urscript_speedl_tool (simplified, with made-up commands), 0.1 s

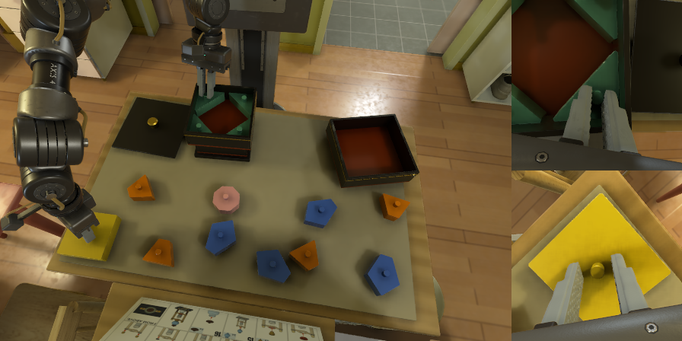R -388 640 174, -15 97 -20, -79 0 61, 30. L -125 564 526, -12 94 -33, -94 0 34, 12. Base. Camera 696, 1 89 46, 100 -1 0

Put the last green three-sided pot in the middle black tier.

right: speedl(in_tool([-0.001, 0.000, 0.004, -0.01, 0.04, 0.00]), a=5)
right: rq_move(234)
left: speedl(in_tool([0.000, 0.000, 0.000, 0.00, 0.00, 0.00]), a=5)
left: rq_move(192)
set_base([0.000, 0.000, 0.00])
